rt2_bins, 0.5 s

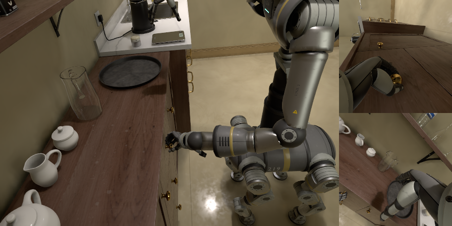R 532 18 597, 0 0 -100, 100 0 0, 81, tips 13 -10 103, 18 89 104, 3 90 105, -11 90 102, -24 88 86. L 560 181 94, 71 0 -71, 0 100 0, 22, tips 13 -21 104, 17 -57 105, 3 -55 105, -10 -52 102, -21 -53 92. Camera 457 884 860, 10 -77 -63, -99 -4 -11

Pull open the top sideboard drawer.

0 128 128 128 128 128 128 0 128 128 128 128 128 128 128 128 128 128 128 128 128 128 128 102 128 128 128 128 128 226 127 141 135 128 120 132 128 125 129 127 128 129 128 128 128
